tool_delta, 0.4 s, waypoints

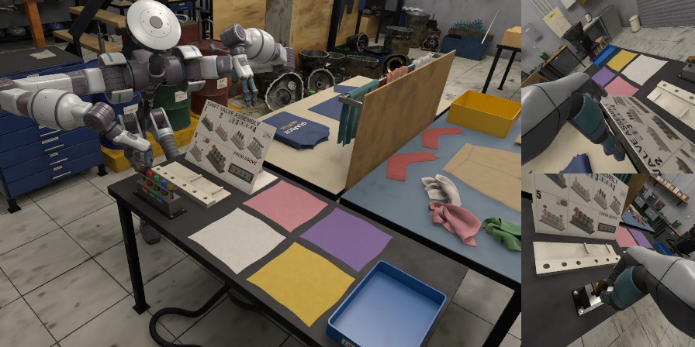R -427 809 1281, 0 100 -2, 100 0 5, 4, tips 25 43 152, 23 78 154, 9 56 78. L -50 598 1546, 0 100 0, -54 0 84, 119, tips 22 14 152, 30 -130 154, 6 -130 154. Base. Camera 941, 3 53 85, 100 -5 0

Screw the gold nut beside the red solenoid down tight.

R504501500500500499520t499482501i498514501m500499507 L500501500500500500500 B500500500
